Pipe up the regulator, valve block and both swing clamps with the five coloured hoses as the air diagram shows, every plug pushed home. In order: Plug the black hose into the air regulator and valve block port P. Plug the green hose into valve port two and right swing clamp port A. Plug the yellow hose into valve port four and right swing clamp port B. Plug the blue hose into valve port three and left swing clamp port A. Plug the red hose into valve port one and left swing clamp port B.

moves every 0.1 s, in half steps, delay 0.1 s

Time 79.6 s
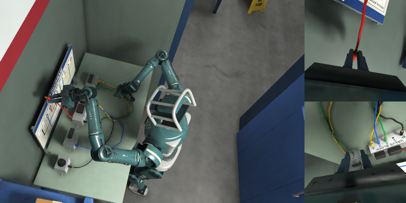C560 R506932505456587523454500411032e578871549 L423818429407538499503504400013e495833366

L508400546496524523500e518476529
L523408545498526520500e517478519
L548430537498530515500
L573454525498532508500
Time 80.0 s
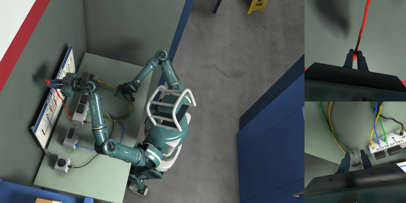C560 R506931505456587523454500411032e578871549 L425797439404523516484501401013e499828372

L584478513498530503500
L589494509498528499500
L590502507499528497500e509502457
L591504506498528496500e509502459
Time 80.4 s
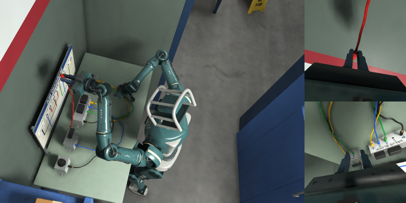C560 R506931505456587523454500411032e578871549 L443790443409519537462499408013e500827364

L592504504498528496500e508504465
L591504506498528496500e507504472
L591504506498526496500e507502476
L591504506498526496500e507500479
